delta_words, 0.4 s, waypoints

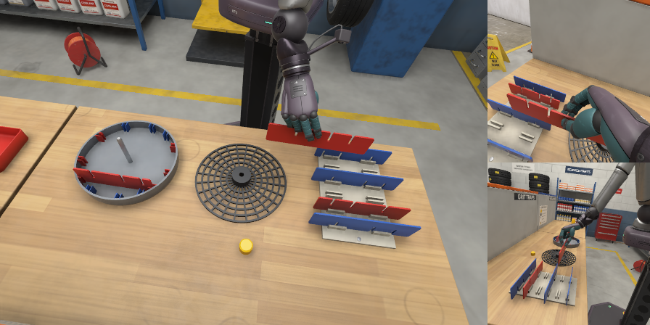R 190 454 416, 40 91 -12, -15 -7 -99, 0, tips 15 39 124, 24 54 125, 7 54 125, -10 42 56, -22 41 51. Base. Camera 630, 4 82 58, 100 -5 0

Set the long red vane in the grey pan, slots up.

R left 112 up 1 near 2 tipaway 1t501511496i499495498m499493497r500500500l500500500 B500500500
